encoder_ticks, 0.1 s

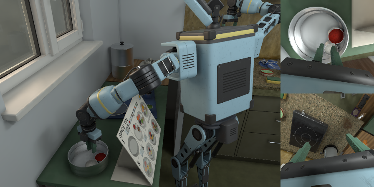R joints 13 117 11 98 118 -96 12, 353 -508 455, 0 0 -100, 0 100 0, 110. L joints 89 128 -116 90 -80 54 -108, 4 723 104, 0 0 -100, -91 -42 0, 22. Torso joints 497. Base. Camera -797 912 832, 77 -43 -48, -49 -87 0
2195,3380,2173,3164,3396,954,2189,110,3064,3504,728,3074,1139,2662,814,22,497,0,0,2048

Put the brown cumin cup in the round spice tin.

2199,3379,2173,3164,3396,952,2189,110,3035,3473,763,3154,1097,2656,936,22,496,0,0,2048
